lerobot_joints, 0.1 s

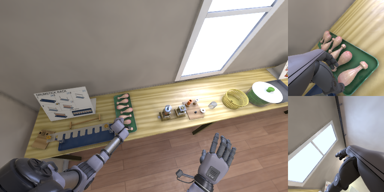R joints -25 3 138 164 14 -164, 447 -165 519, 89 -5 -45, 45 1 89, 96, tips 15 -12 123, 26 105 124, 5 106 125, -16 106 122, -40 102 103. L joints -7 5 73 -20 -51 49, 356 363 83, -21 -4 -98, -75 -63 19, 51, tips 15 -14 125, 23 -80 126, 5 -80 125, -11 -40 66, -27 -38 59. Torso joints 783. Base. Camera 218 38 1043, 45 30 -84, 55 -83 0
{"right_j1.pos": -24.6, "right_j2.pos": 3.0, "right_j3.pos": 137.8, "right_j4.pos": 163.7, "right_j5.pos": 13.9, "right_j6.pos": -163.7, "right_grip.pos": 100, "right_thumb_x.pos": 15.0, "right_thumb_y.pos": -12.1, "right_thumb_z.pos": 123.1, "right_index_x.pos": 25.9, "right_index_y.pos": 105.4, "right_index_z.pos": 124.4, "right_middle_x.pos": 5.0, "right_middle_y.pos": 106.4, "right_middle_z.pos": 125.3, "right_ring_x.pos": -16.1, "right_ring_y.pos": 106.2, "right_ring_z.pos": 121.7, "right_little_x.pos": -39.7, "right_little_y.pos": 102.0, "right_little_z.pos": 103.2, "left_j1.pos": -6.9, "left_j2.pos": 4.7, "left_j3.pos": 73.2, "left_j4.pos": -20.4, "left_j5.pos": -51.1, "left_j6.pos": 49.3, "left_grip.pos": 53, "left_thumb_x.pos": 15.0, "left_thumb_y.pos": -13.8, "left_thumb_z.pos": 124.7, "left_index_x.pos": 23.4, "left_index_y.pos": -79.6, "left_index_z.pos": 125.6, "left_middle_x.pos": 5.0, "left_middle_y.pos": -80.0, "left_middle_z.pos": 125.1, "left_ring_x.pos": -11.3, "left_ring_y.pos": -40.1, "left_ring_z.pos": 65.9, "left_little_x.pos": -27.1, "left_little_y.pos": -37.8, "left_little_z.pos": 59.0, "t1.pos": 783.3, "forward.pos": 0.0, "left.pos": 0.0, "turn_left.pos": 0.0}

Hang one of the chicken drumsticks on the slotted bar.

{"right_j1.pos": -24.6, "right_j2.pos": 3.0, "right_j3.pos": 137.8, "right_j4.pos": 163.8, "right_j5.pos": 13.9, "right_j6.pos": -163.7, "right_grip.pos": 100, "right_thumb_x.pos": 15.0, "right_thumb_y.pos": -12.0, "right_thumb_z.pos": 123.1, "right_index_x.pos": 25.9, "right_index_y.pos": 105.4, "right_index_z.pos": 124.4, "right_middle_x.pos": 5.0, "right_middle_y.pos": 106.3, "right_middle_z.pos": 125.3, "right_ring_x.pos": -16.1, "right_ring_y.pos": 106.2, "right_ring_z.pos": 121.8, "right_little_x.pos": -39.7, "right_little_y.pos": 102.0, "right_little_z.pos": 103.2, "left_j1.pos": -5.7, "left_j2.pos": 4.6, "left_j3.pos": 67.2, "left_j4.pos": -22.0, "left_j5.pos": -46.7, "left_j6.pos": 51.4, "left_grip.pos": 53, "left_thumb_x.pos": 15.1, "left_thumb_y.pos": -13.9, "left_thumb_z.pos": 124.7, "left_index_x.pos": 23.5, "left_index_y.pos": -79.8, "left_index_z.pos": 125.6, "left_middle_x.pos": 5.0, "left_middle_y.pos": -80.1, "left_middle_z.pos": 125.0, "left_ring_x.pos": -11.5, "left_ring_y.pos": -40.2, "left_ring_z.pos": 65.2, "left_little_x.pos": -27.3, "left_little_y.pos": -38.0, "left_little_z.pos": 58.9, "t1.pos": 783.2, "forward.pos": 0.0, "left.pos": 0.1, "turn_left.pos": 0.0}
